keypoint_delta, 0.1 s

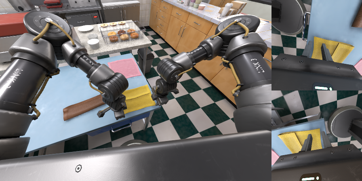R 134 536 294, -4 99 11, 32 12 -94, 32. L -97 536 216, -4 99 11, -32 -12 94, 32. Base. Head -6 54. Camera 1421, 0 81 58, 100 0 0

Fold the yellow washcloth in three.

R501501498500501497500499496 L500501499501501496501499496 B500500500 E500500
